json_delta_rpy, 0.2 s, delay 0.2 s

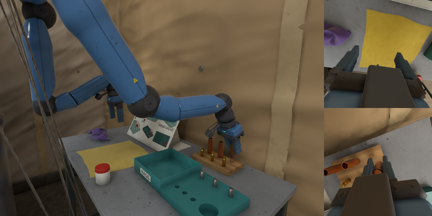R 677 -307 95, 42 -7 -91, -17 -99 0, 25. L 382 216 171, 8 0 -100, 0 -100 0, 94. Base. Camera -5 -685 399, 60 78 -18, 79 -61 0

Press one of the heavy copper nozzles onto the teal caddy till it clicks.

{"right": {"position": {"x": -36.5, "y": -23.2, "z": 0.6}, "rotation": {"roll": 0.1, "pitch": -0.1, "yaw": -3.4}, "grip": 0.00}}
